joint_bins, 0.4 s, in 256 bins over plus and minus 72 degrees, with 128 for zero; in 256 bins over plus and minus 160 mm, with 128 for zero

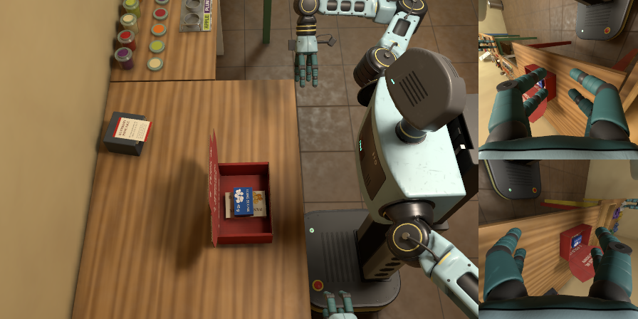R joints 105 129 -100 129 129 -94 -85, 229 -337 1063, 0 71 -71, 0 71 71, 109, tips 18 -62 131, 19 63 132, -19 63 131, -19 -63 131. L joints 57 131 -74 130 147 -75 -105, 228 332 1061, 0 -71 -70, 1 70 -71, 32, tips 18 24 131, 19 -24 131, -19 -24 131, -19 25 131. Torso joints 741. Base. Camera 434 512 2184, 1 -46 -89, -100 3 -3

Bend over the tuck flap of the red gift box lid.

128 128 129 128 129 127 129 247 128 128 128 128 128 128 128 128 128 128 128 128 128 128 129 128 129 127 129 74 128 128 128 128 128 128 128 128 128 128 128 128 138 128 128 128
